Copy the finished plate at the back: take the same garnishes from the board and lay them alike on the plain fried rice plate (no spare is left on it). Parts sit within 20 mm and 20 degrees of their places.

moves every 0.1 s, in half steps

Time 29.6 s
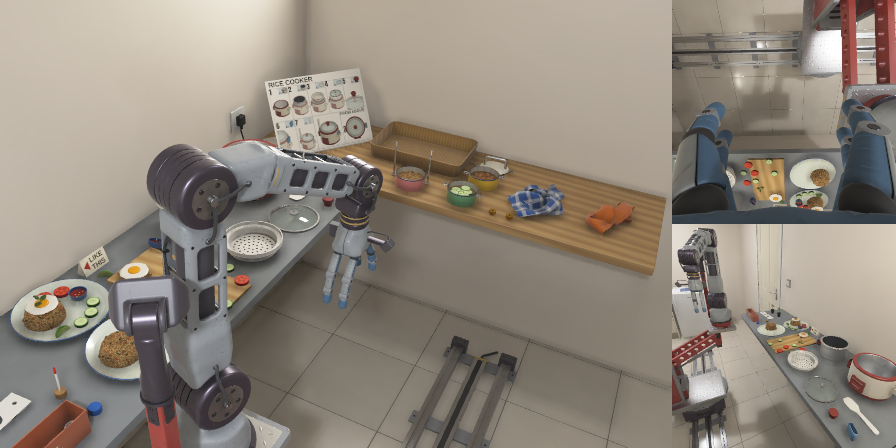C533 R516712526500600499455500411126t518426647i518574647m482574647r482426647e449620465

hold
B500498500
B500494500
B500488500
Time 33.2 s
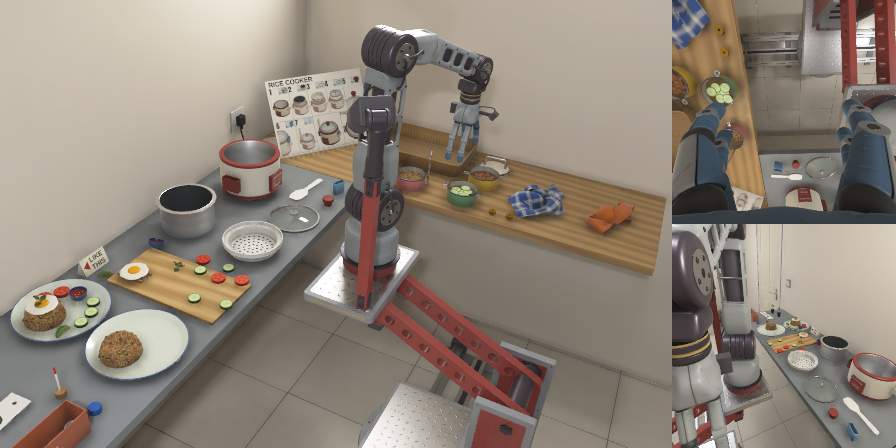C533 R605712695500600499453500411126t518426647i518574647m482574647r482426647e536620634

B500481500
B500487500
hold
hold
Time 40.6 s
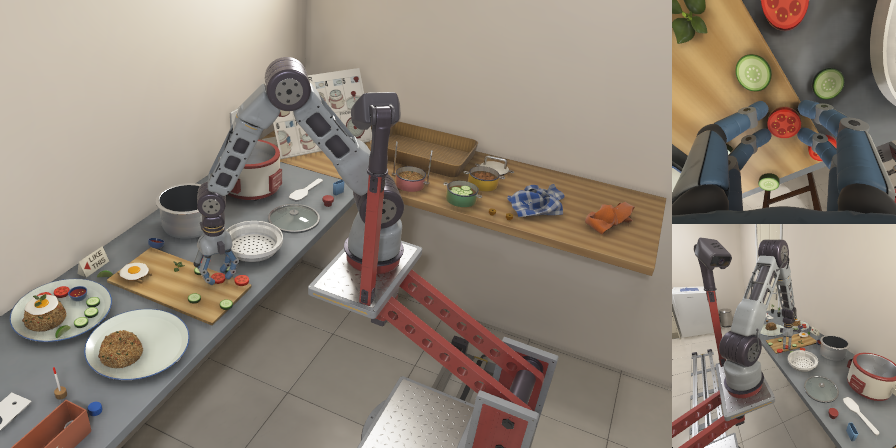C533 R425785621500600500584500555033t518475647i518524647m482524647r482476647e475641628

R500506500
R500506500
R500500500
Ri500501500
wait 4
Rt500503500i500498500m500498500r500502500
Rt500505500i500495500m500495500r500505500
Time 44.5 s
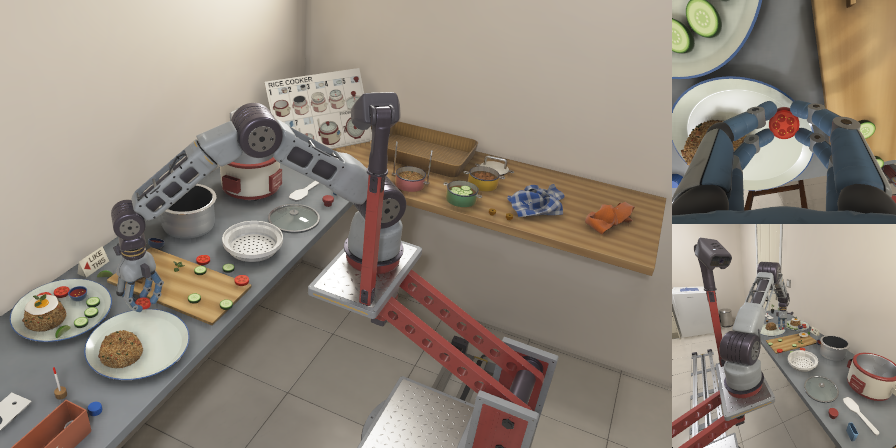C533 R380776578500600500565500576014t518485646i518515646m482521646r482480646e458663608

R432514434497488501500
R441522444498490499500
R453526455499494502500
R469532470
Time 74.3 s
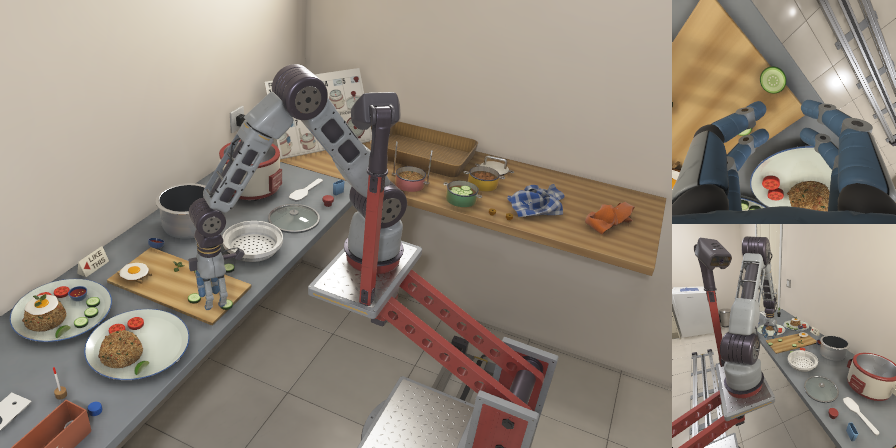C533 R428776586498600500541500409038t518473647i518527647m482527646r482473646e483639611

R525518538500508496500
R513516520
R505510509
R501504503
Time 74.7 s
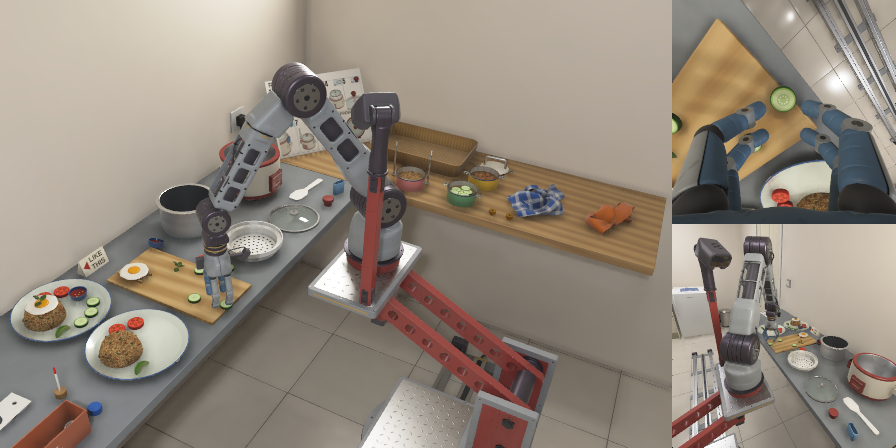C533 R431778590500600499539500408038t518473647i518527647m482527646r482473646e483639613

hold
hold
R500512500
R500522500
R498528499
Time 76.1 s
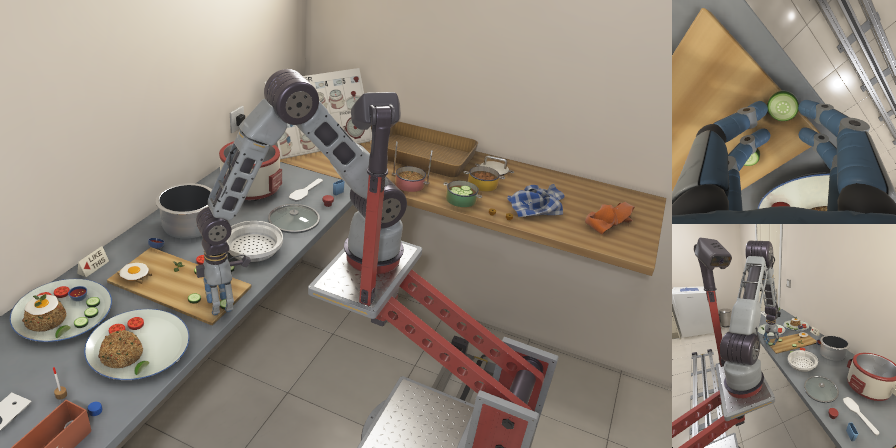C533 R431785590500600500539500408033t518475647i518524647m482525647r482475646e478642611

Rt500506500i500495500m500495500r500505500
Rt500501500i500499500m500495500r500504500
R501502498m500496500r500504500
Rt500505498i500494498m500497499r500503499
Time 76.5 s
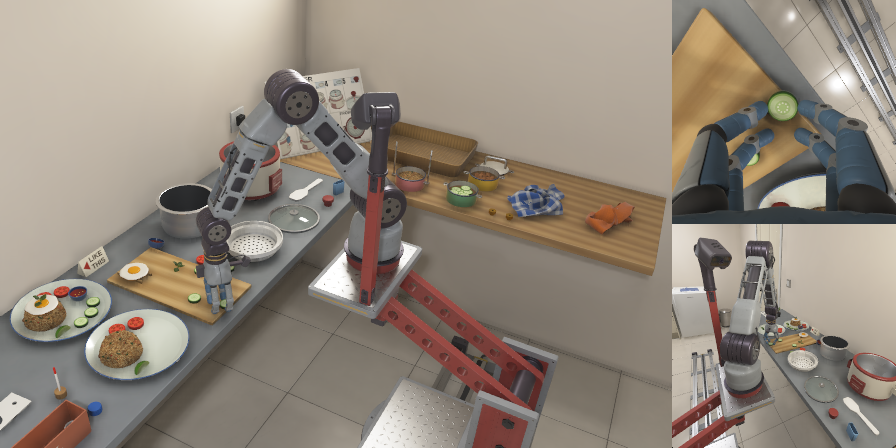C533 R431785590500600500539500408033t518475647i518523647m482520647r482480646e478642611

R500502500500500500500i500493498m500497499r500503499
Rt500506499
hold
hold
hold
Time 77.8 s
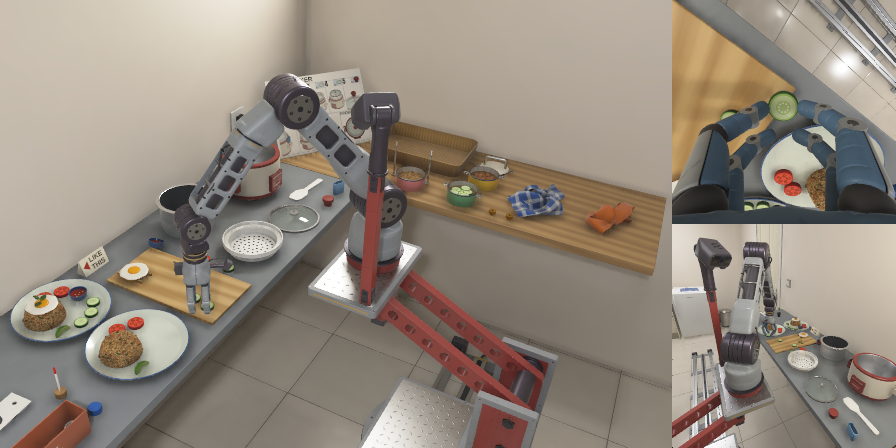C533 R419775576500600500513500401030t518477647i518523647m482517646r482482645e479644607

R445498433498538499500
R445502434498538499500
R446508435500538500500
R448512436500536500500
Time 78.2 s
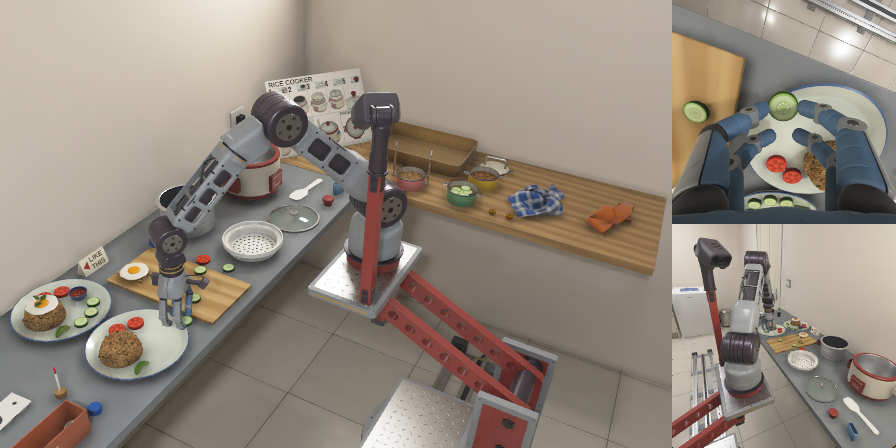C533 R408776562500600500486500401030t518477647i518523647m482517646r482482645e472652600

R452522442500530500500
R459528453499524502500
R474534468499514502500
R487536484
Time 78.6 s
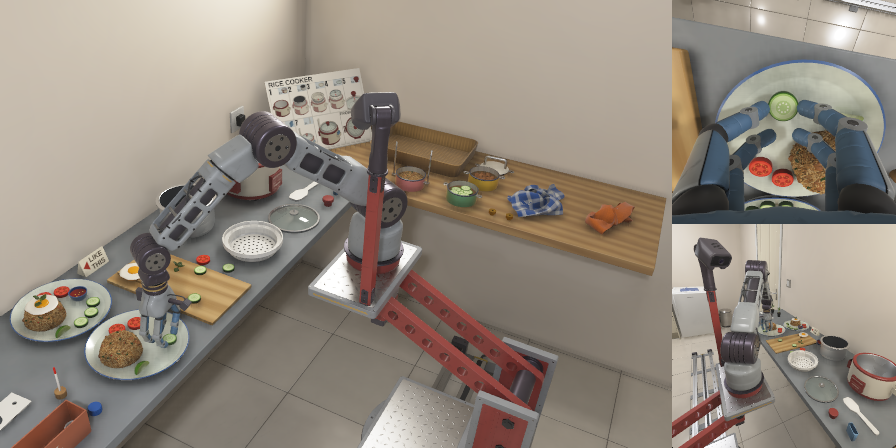C533 R401782553500600500471500404030t518477647i518523647m482517646r482482645e466662593

R496532494
R498522499
R500510500
hold
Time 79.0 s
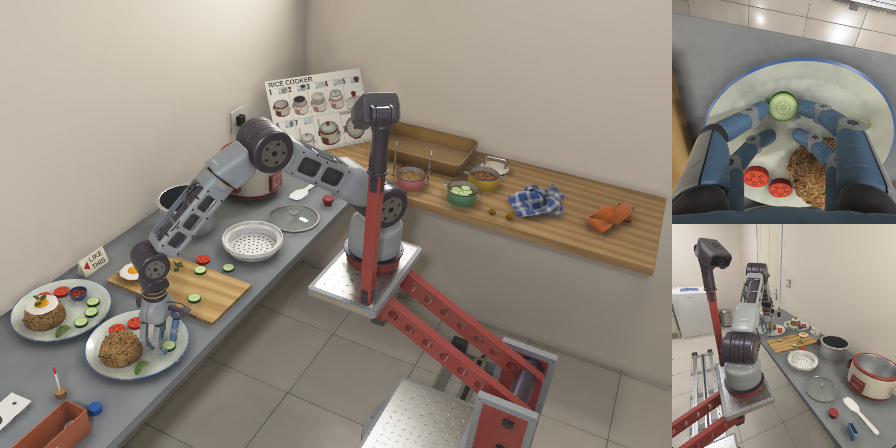C533 R400786553500600500471500404030t518477647i518523647m482517646r482482645e464665592

hold
hold
R500500500500502500500t500502500i500497500
R500502500t500499500i500499500
R500500500i500501500m500501500r500499500
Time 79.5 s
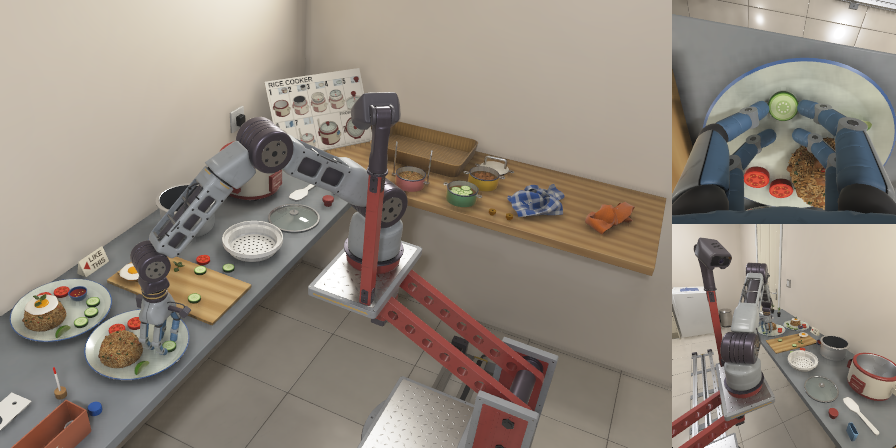C533 R400787553500600500471500404032t518476647i518523647m482517646r482482645e464665592

R500496500
R500488500t500499500i500501500m500502500r500498500
R500478504i500501500m500502500r500498500
R501466524t500496500i500504500m500505500r500495500
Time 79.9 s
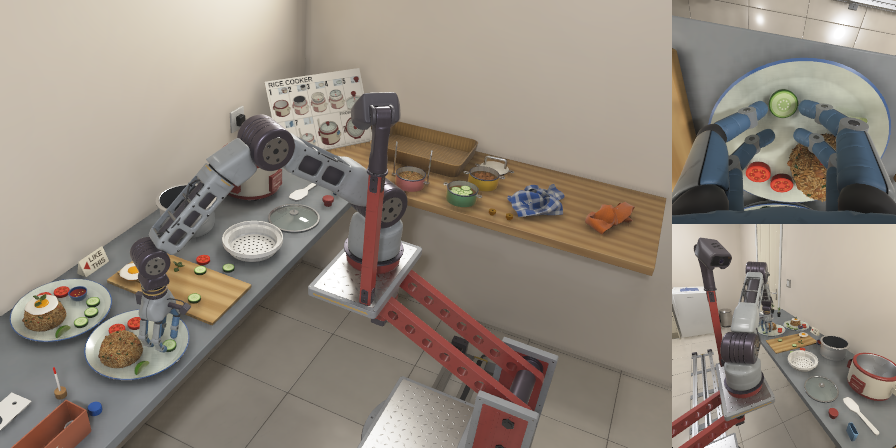C533 R400783553500600500471500404034t518474647i518525647m482519646r482480645e465664592

R504462549m500506500r500494500
R507470578t500499500i500502500m500506501r500494501
R509480601
R509488611m500503501
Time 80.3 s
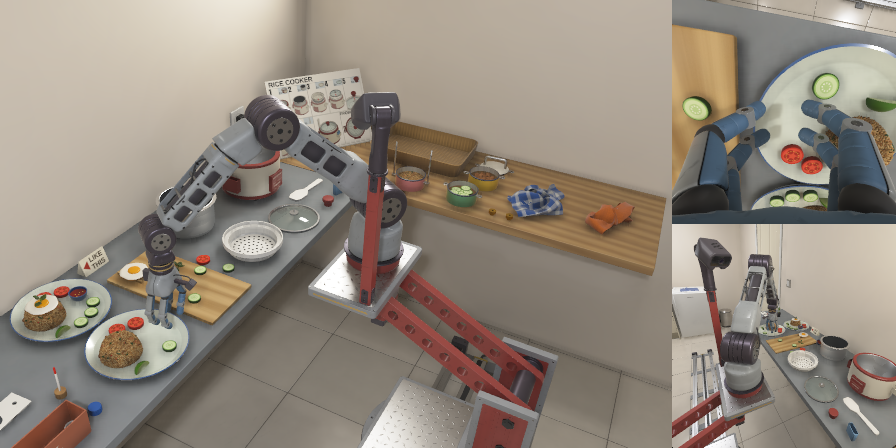C533 R402777571500600500471500404039t518472647i518528647m482526647r482474646e467655602

R509492611
R508498613r500499500
R508500613
R508500613
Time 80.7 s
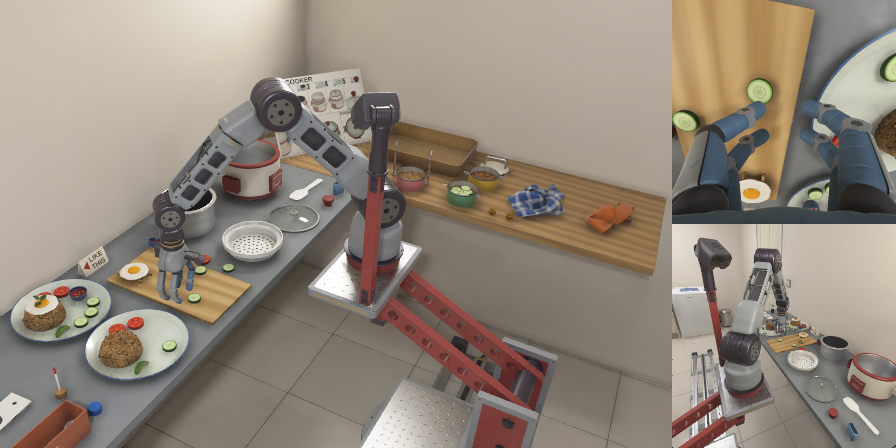C533 R404777595500600500471500404039t518473647i518528647m482527647r482473646e469649614

R511500612
R511502612
R510502610
R506504602
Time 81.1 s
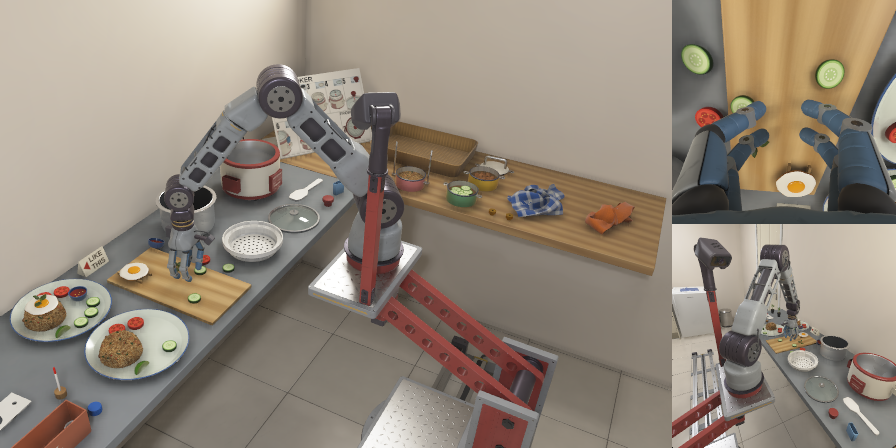C533 R406777615500600499471500404039t518473647i518528647m482527647r482473646e470645626

R505504588
R507504563
R503506540
R501504518
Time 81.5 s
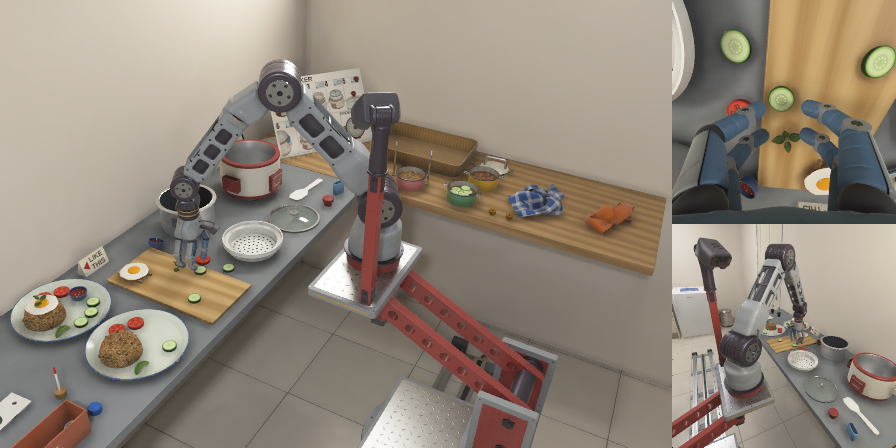C533 R407778630500600500471500404039t518473647i518528647m482527647r482473646e470645634

hold
hold
hold
R500512500
R502524501
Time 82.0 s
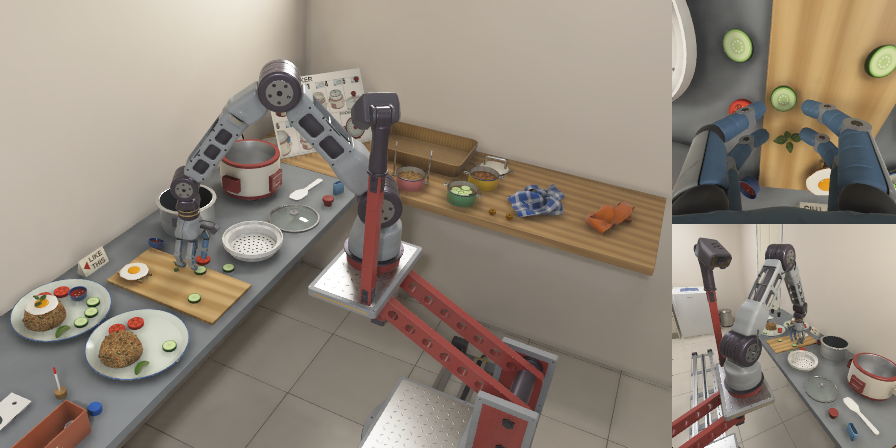C533 R407779630500600500471500404039t518473647i518528647m482527647r482473646e470645634

R502530501
R500526500
R500522500
R500514500
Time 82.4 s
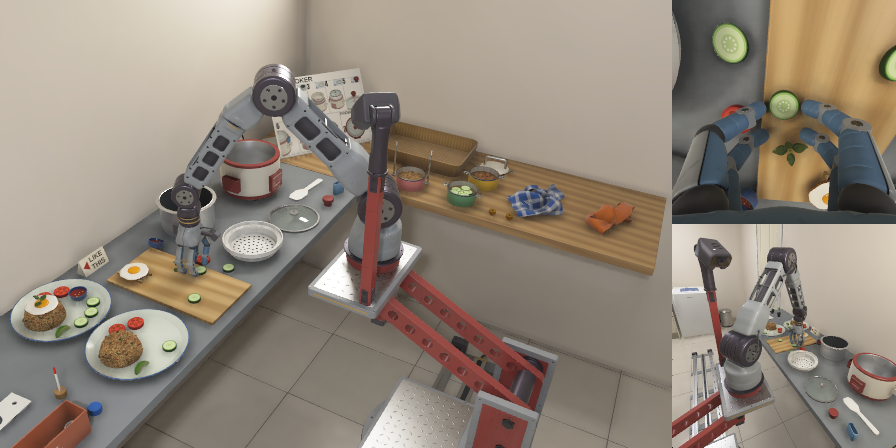C533 R407784630500600500471500404039t518473647i518528647m482527647r482473646e466648634

hold
hold
Rt500503500i500498500m500498500r500501501
Rt500506500i500494500m500495500r500505501
Rt500506500r500505500
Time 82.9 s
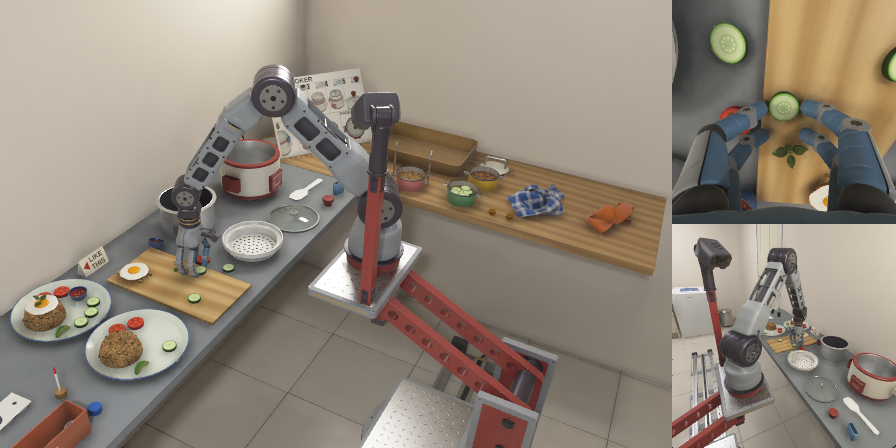C533 R407785630500600500471500404036t518474647i518527647m482526647r482473647e466648634

Rt500506500i500494500m500495500r500506500
Rt500501499i500499499m500496500r500506499
Rt500506498i500493498m500495499
Rr500503499
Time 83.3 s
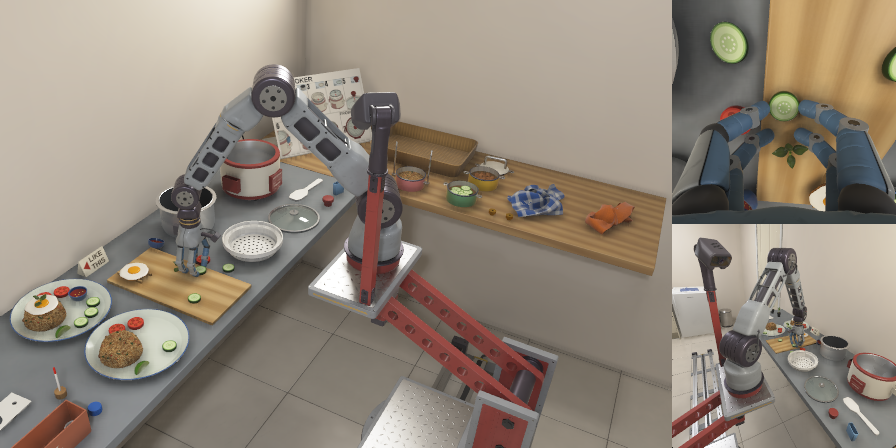C533 R407785630500600500471500404031t518477647i518524647m482519647r482480646e466648634

Rr500502499
Rr500502499
Rm500499499
hold
R500498500
R500490500
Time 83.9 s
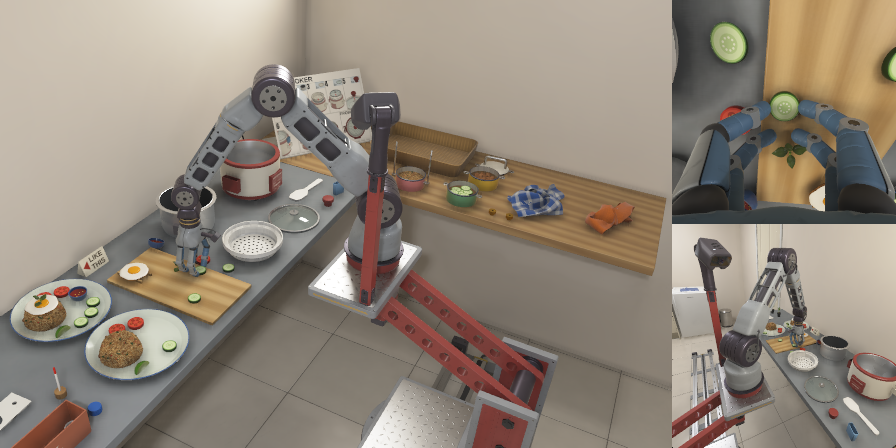C533 R407785630500600500471500404030t518478647i518524647m482516645r482483645e466648634

R500478496
R497468480
R495464459500502500500
R492470434500504500500
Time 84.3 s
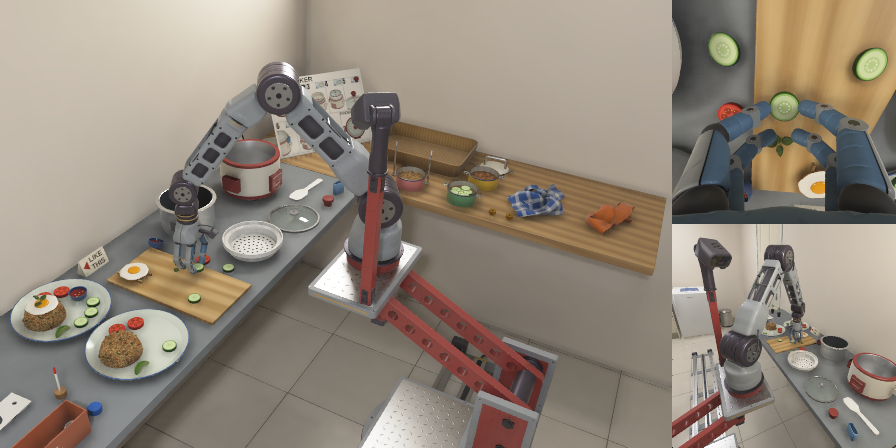C533 R406778624500600500470500405030t518478647i518524647m482516645r482483645e469645632

R490476414500506500500
R487484400500508500500
R485490393500510500500
R485496393498510499500
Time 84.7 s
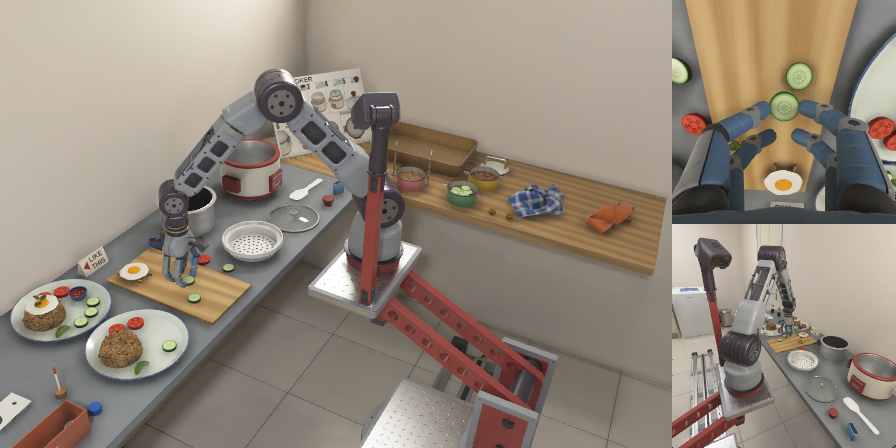C533 R403775603500600501464501407030t518478647i518524647m482516645r482483645e470646622

R485498393498508499500
R487502393498508499500
R487506393500508500500
R487512400500508500500
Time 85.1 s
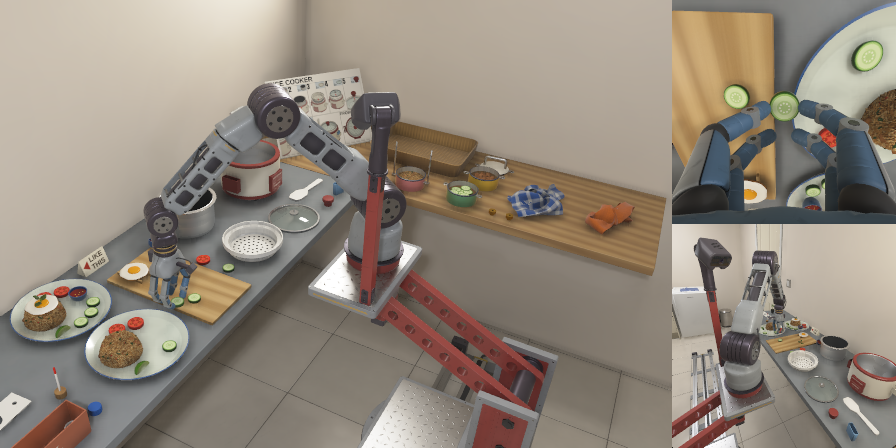C533 R400776581500600501458501409030t518478647i518524647m482516645r482483645e468651610

R487516409499508502500
R490520423497506501500
R492524439497504501500
R494532461
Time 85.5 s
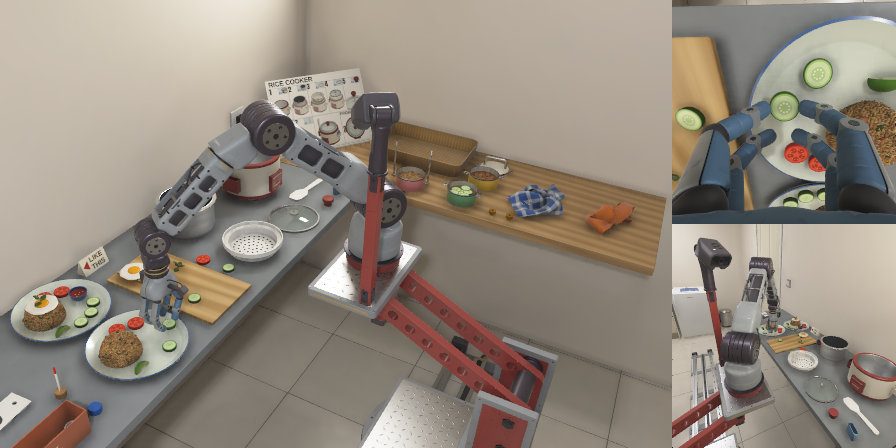C533 R399781566500600500455500411030t518478647i518524647m482516645r482483645e465658601

R497534480
R497530492500500500500
R499522497
R500510500
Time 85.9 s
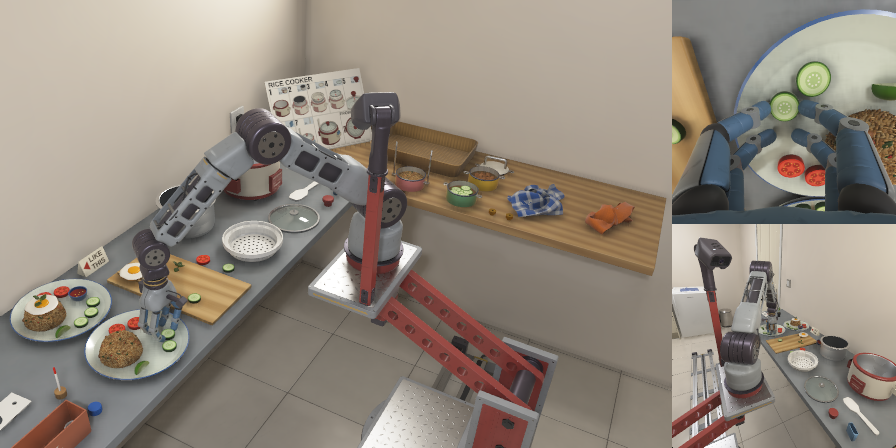C533 R398786564500600500455500411030t518478647i518524647m482516645r482483645e463662598

hold
hold
R500502500t500504499i500495499
Rt500501500i500498500
Rt500499500i500501500
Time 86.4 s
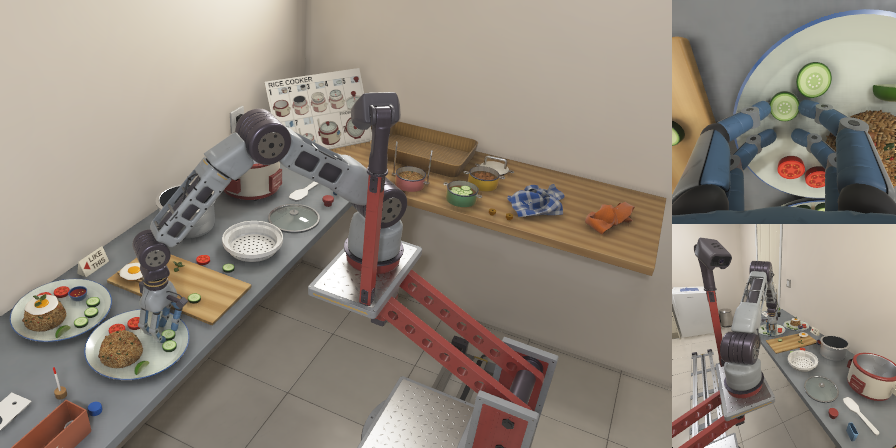C533 R398787564500600500455500411031t518478647i518524647m482516645r482483645e462662598

R500496500m500501500r500499500
R500488500t500499500i500501500m500502500r500498500
R501478503t500499500i500501500m500502500
R506466517500506500500t500497500i500503500m500504500r500496500
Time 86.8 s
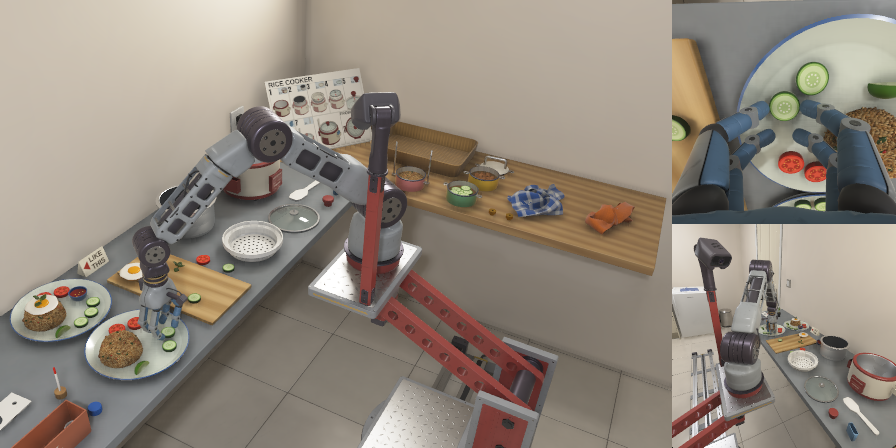C533 R398784564500600500455500411033t518476647i518526647m482518645r482481645e463661599

R512460535500512500500t500496500i500504500m500504500r500495500
R518466552500522500500i500502500m500507501r500494501
R521480565500530500500i500500499m500506501r500495501
R524490574500534500500i500498499m500505501
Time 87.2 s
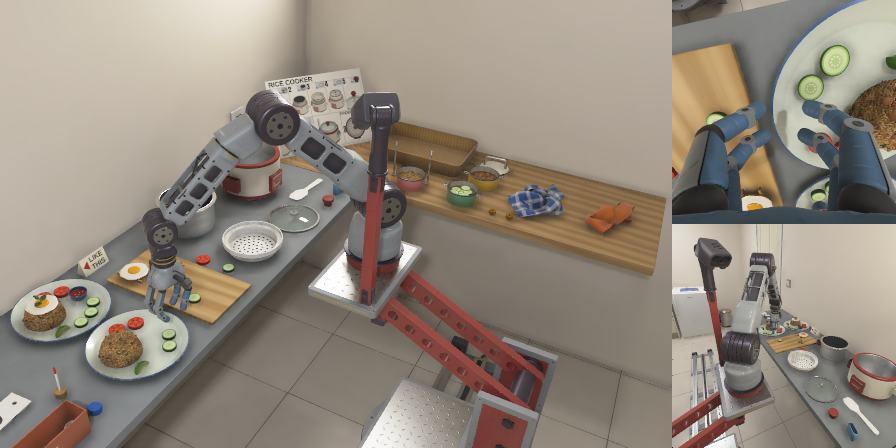C533 R402777576500600500439499420040t518473647i518528647m482525646r482475646e468653605

R524494574501534498500
R524498574501534498500r500499500
R524502574500534500500
R523504572500530500500r500499500
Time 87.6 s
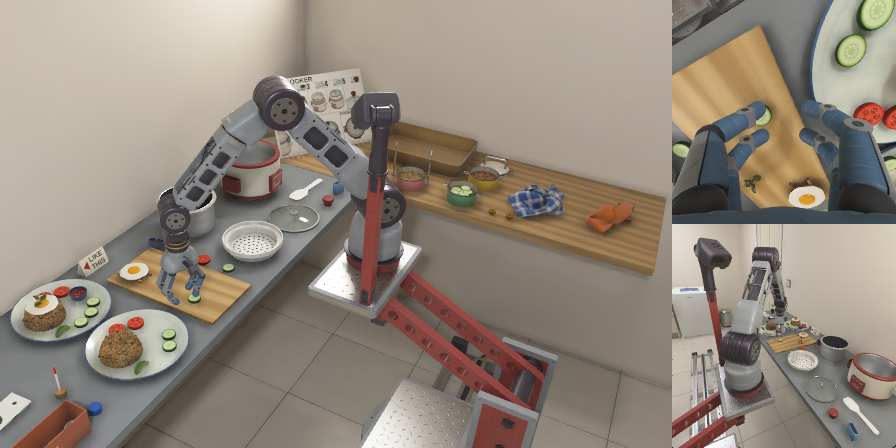C533 R407777590500600499424499435039t518472647i518527646m482526646r482474646e471648613

R519504564500524500500
R515506547502516501500
R511506530
hold
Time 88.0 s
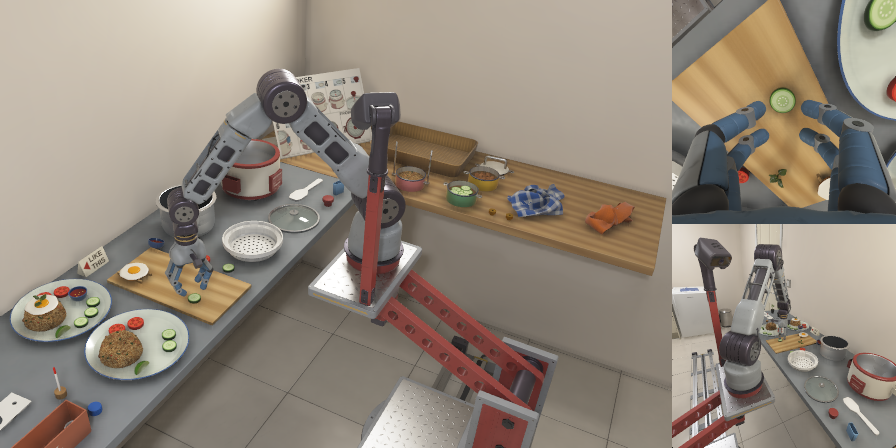C533 R410778601499600500416499445039t518472647i518527646m482526646r482473646e472645618

R500500504
hold
hold
R500512500
R500524500
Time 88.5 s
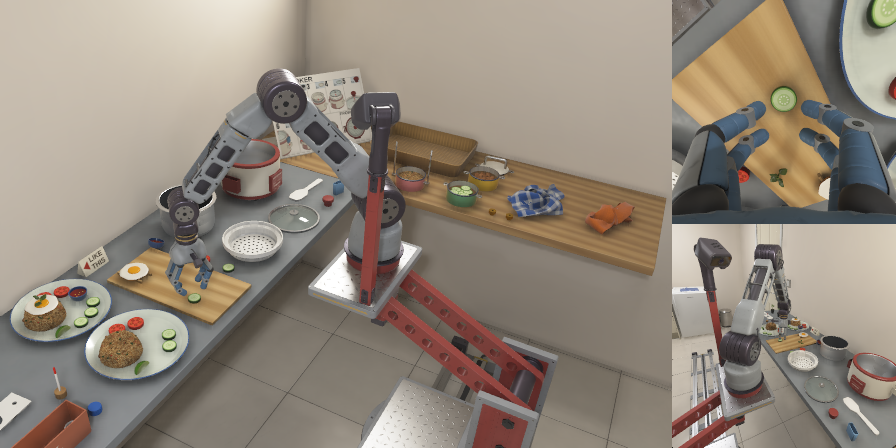C533 R410778601499600500416500445039t518472647i518527646m482526646r482473646e472645619

R500530500
R498528499
R498520499
R500512500
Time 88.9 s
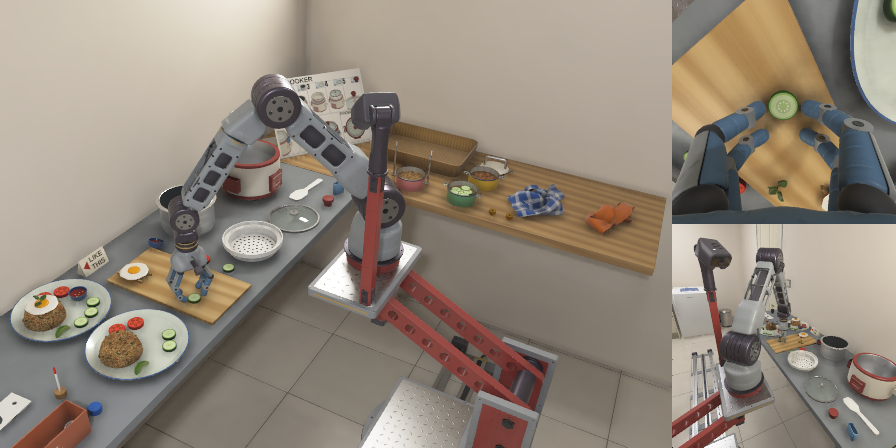C533 R410784601499600500416500445039t518472647i518527646m482526646r482473646e468648618

R500506500
hold
R500502500t500500499
Rt500501499
Rt500503499i500499500m500499500r500501500
Rt500504500i500496500m500496500r500504500
